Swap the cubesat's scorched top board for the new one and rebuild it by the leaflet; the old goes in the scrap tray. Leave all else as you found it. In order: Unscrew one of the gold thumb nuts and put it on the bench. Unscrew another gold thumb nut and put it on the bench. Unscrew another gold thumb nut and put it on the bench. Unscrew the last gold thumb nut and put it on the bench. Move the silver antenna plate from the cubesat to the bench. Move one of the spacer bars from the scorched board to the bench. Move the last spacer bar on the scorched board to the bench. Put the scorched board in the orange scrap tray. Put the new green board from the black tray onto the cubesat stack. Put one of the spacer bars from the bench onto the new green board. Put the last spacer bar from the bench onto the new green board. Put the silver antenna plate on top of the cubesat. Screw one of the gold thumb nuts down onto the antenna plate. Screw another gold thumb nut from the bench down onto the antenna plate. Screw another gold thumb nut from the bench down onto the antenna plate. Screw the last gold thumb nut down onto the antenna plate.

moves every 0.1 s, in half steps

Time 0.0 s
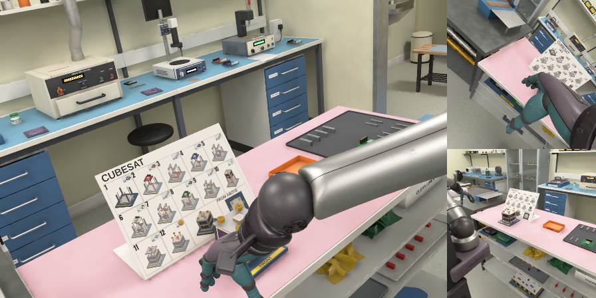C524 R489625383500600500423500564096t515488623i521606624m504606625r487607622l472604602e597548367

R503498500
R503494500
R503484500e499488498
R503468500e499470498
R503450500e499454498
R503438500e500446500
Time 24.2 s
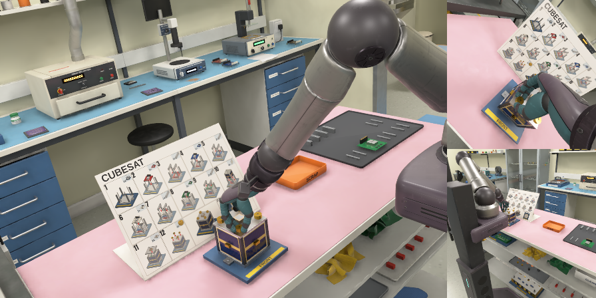C524 R491648466501600500410501544011t517533623i524558625m505560625r490540558l478541553e549531408

R506496505500360503500t498520493r500501499l500501498
R505496506498358501500e445540584
R505496506498356501500e447542592
R504496505498356501500r500501499e450550587
R502496506498356501500
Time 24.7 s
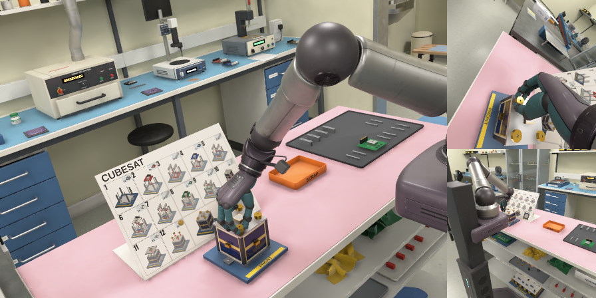C524 R491648466500600501417501445011t516533624i523558625m505560625r490541557l478542551e538540423

R502496506498358501500
R502496506497356500500
R501496504499356498500e471568542
R501496504500356500500r499501499
R500496503500356500500
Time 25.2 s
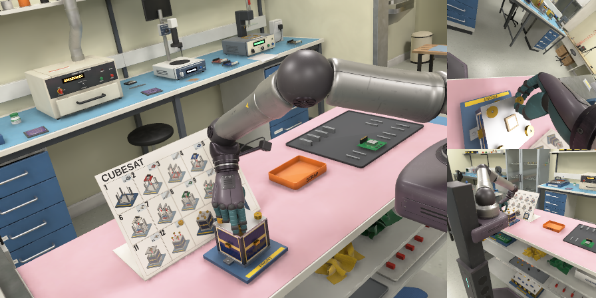C524 R491648466500600500508500400011t516533624i524558625m505560625r490542556l478542551e532553434

R500496503500358500500
R498498501500356500500
R498496501500356500500
R499496498500356500500
R499498498502356499500e512526409
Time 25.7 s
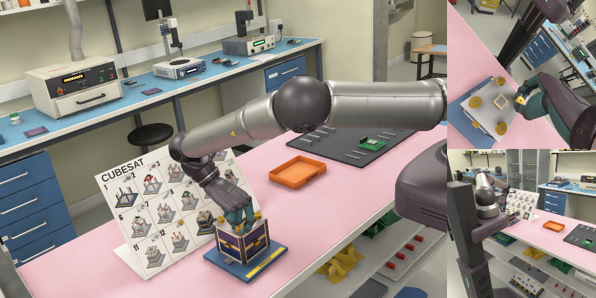C524 R491648467499600500591500458011t515533624i524558625m505561625r490543556l478542551e530562428

R500498497502356499500
R502498496502356499500e537508372
R502498496502356499500e552516356
R502496496502380499500
R503496498502424499500e537514420
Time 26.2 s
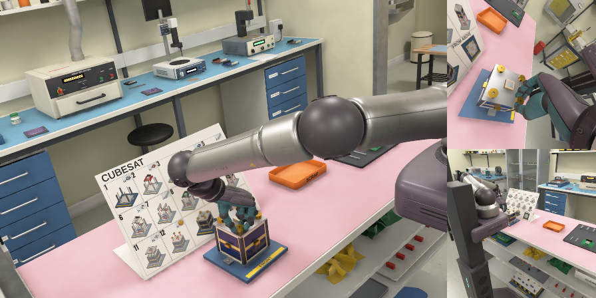C524 R491648467500600500583500556011t515533624i524558625m505560625r490543556l478542551e538564402

hold
hold
hold
hold
R504496499500502500500t499515495i499493497m500492497
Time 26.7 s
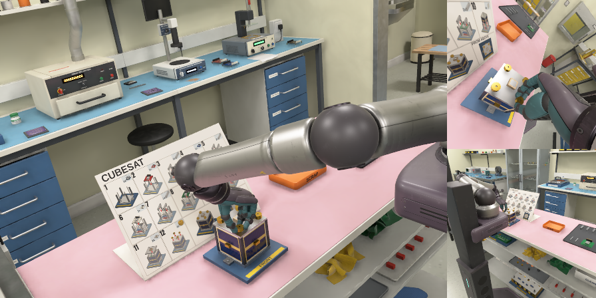C524 R491648467500600500573500568011t515533624i524558625m505560625r490543556l478542551e540565397

R503496498500504500500t499505498i499497499m500497499
R503498498500510500500t500499500i500501500m500501500
R504498499501516502500t500497500i500503500m500503500
R504498499501530502500t500495500i500505500m500505500
R503498500500548500500t500494500i500509500m500507500r500498504l500499504
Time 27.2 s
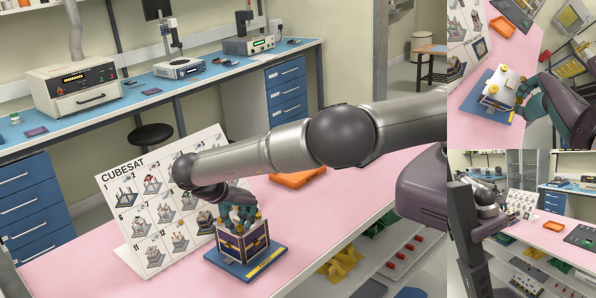C524 R491648466500600501581500558020t515529624i524562625m506565625r490543556l478542551e539566399

R501500502500582500500i499509500m500504500r500499504l500499503
R501500502498612501500t500498500i500505500m501502500r500498507l501498506
R502498503498632501500i500501500l501499503
R502496503498640501500r500500504
R504496502497642500500r500500502l500500502e476484608
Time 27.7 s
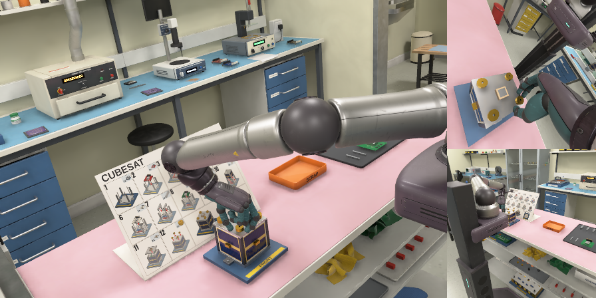C524 R491648467500600501597500477028t515525624i524568625m506568625r490541563l478540556e531568418

R504496502497644500500r500500502e488462597
R503496500497644500500r500500502
R503496500498644501500l501500502
R504498499498644501500r500500501
R504498499498644501500
